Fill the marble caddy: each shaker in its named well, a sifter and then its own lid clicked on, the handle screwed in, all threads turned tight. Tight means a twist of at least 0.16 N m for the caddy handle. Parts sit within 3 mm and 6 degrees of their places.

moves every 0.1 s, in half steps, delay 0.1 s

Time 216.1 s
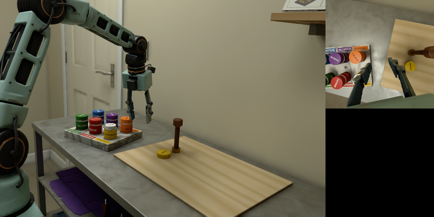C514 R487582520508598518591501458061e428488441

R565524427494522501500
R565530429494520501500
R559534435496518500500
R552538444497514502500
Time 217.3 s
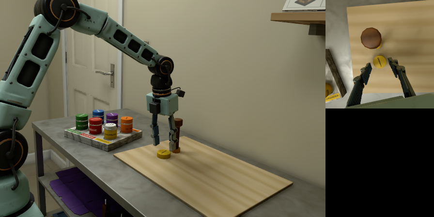C514 R508596497509599512579500439061e436491442

R499536503
R499536503
R500522500
R499510498
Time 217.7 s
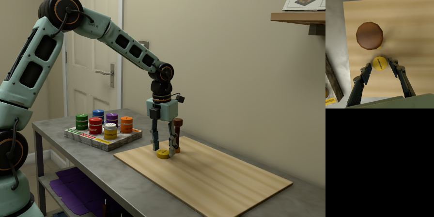C514 R507603497508599511580500440061e438492445

hold
hold
R500500500500500500473
hold
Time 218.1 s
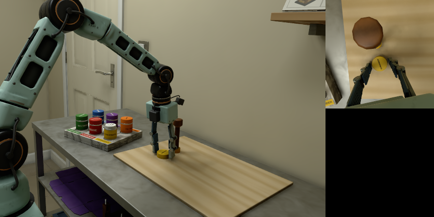C514 R507603497508599511580500440061e438492445

hold
hold
hold
hold
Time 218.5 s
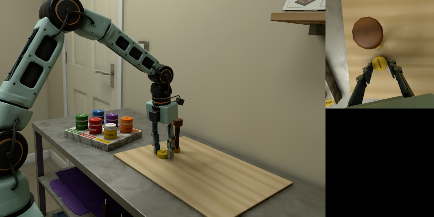C514 R507603497508599511580500440049e438492445

hold
hold
R497480502
R491460505500498500500
